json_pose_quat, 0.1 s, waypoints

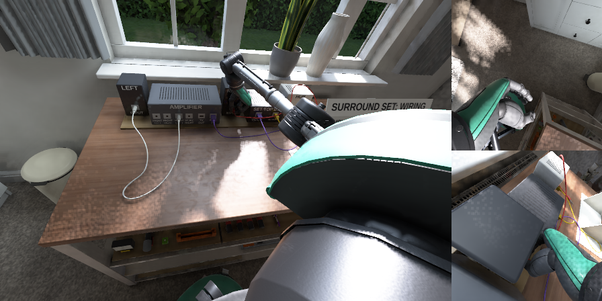R 529 -596 57, 23 16 -96, -51 -82 -26, 6, tips 17 36 124, 20 58 125, 8 54 124, -10 42 56, -22 42 51. L 465 315 220, 32 -58 -75, 26 -70 66, 22, tips 15 -28 125, 24 -65 126, 6 -65 126, -10 -40 66, -21 -39 59. Base. Head -46 40. Camera 128 -59 498, 42 -55 -72, -71 -70 12
{"right": {"position": [0.529, -0.596, 0.057], "rotation": [0.109, -0.950, 0.280, -0.090], "gripper": 0.006, "thumb": [0.017, 0.036, 0.124], "index": [0.020, 0.058, 0.125], "middle": [0.008, 0.054, 0.124], "ring": [-0.010, 0.042, 0.056], "little": [-0.022, 0.042, 0.051]}, "left": {"position": [0.465, 0.315, 0.220], "rotation": [0.339, 0.917, 0.182, 0.106], "gripper": 0.022, "thumb": [0.015, -0.028, 0.125], "index": [0.024, -0.065, 0.126], "middle": [0.006, -0.065, 0.126], "ring": [-0.010, -0.040, 0.066], "little": [-0.021, -0.039, 0.059]}, "base": [0.000, 0.000, 0.000], "head": [-0.801, 0.700]}

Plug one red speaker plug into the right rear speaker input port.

{"right": {"rotation": [0.110, -0.950, 0.279, -0.089], "gripper": 0.000, "thumb": [0.020, 0.073, 0.104], "index": [0.020, 0.040, 0.117], "middle": [0.005, 0.040, 0.115]}, "left": {"position": [0.468, 0.314, 0.220], "rotation": [0.340, 0.917, 0.180, 0.109], "gripper": 0.023, "thumb": [0.015, -0.027, 0.125], "index": [0.024, -0.066, 0.126], "little": [-0.022, -0.040, 0.059]}, "head": [-0.794, 0.700]}
